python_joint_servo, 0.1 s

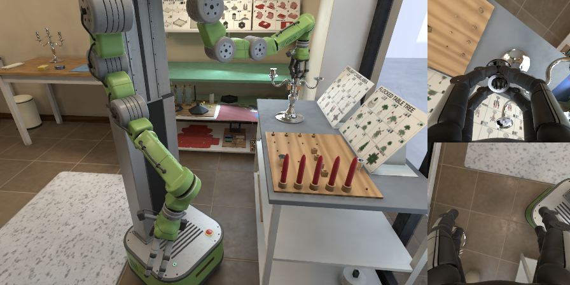R joints 9 -26 52 48 127 100 7, 341 -328 712, -20 -34 -92, -75 66 -8, 126, tips 18 -74 147, 18 74 147, -18 74 147, -18 -74 147. L joints 69 23 51 39 56 -145 -38, 267 703 1014, -3 3 -100, -90 44 4, 3, tips 19 9 145, 18 -10 145, -18 -10 145, -18 11 146. Torso joints 765. Base. Camera 810 -601 1379, -57 66 -49, 76 65 -1
right.servo_j([0.148, -0.451, 0.899, 0.835, 2.224, 1.749, 0.123])
right.gripper.move(0.126)
right.move_thumb(0.018, -0.074, 0.147)
right.move_index(0.018, 0.074, 0.147)
right.move_middle(-0.018, 0.074, 0.147)
right.move_ring(-0.018, -0.074, 0.147)
left.servo_j([1.199, 0.399, 0.889, 0.676, 0.972, -2.537, -0.656])
left.gripper.move(0.003)
left.move_thumb(0.019, 0.009, 0.145)
left.move_index(0.018, -0.010, 0.145)
left.move_middle(-0.018, -0.010, 0.145)
left.move_ring(-0.018, 0.011, 0.146)
torso.move(0.765)
base.move(0.000, 0.000, 0.000)

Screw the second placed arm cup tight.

right.servo_j([0.149, -0.450, 0.898, 0.834, 2.224, 1.748, 0.123])
left.servo_j([1.196, 0.422, 0.816, 0.750, 1.018, -2.602, -1.100])
left.gripper.move(0.000)
left.move_thumb(0.018, -0.002, 0.140)
left.move_index(0.018, 0.006, 0.137)
left.move_middle(-0.018, 0.007, 0.137)
left.move_ring(-0.018, -0.007, 0.137)
